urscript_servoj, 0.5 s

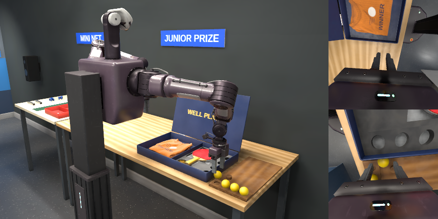R joints 83 75 -114 106 -60 -10 29, 377 -376 865, 0 0 -100, 100 0 0, 58. L joints 125 46 -125 124 -66 16 76, 399 169 1057, 0 -7 -100, -100 -1 0, 16. Torso joints 810. Base. Camera -671 -1018 1500, 69 67 -27, 69 -72 -1
servoj([1.4412, 1.3097, -1.9845, 1.8517, -1.0519, -0.1811, 0.4994]) # right
rq_move(120) # right
servoj([2.1849, 0.7968, -2.1796, 2.1720, -1.1477, 0.2736, 1.3196]) # left
rq_move(218) # left
set_torso([0.810])
set_base([0.000, 0.000, 0.0000])

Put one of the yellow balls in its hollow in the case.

servoj([1.4303, 1.2550, -2.0669, 1.7933, -0.9574, -0.1772, 0.4904]) # right
servoj([2.1876, 0.7973, -2.1782, 2.1727, -1.1495, 0.2765, 1.3202]) # left
set_torso([0.809])
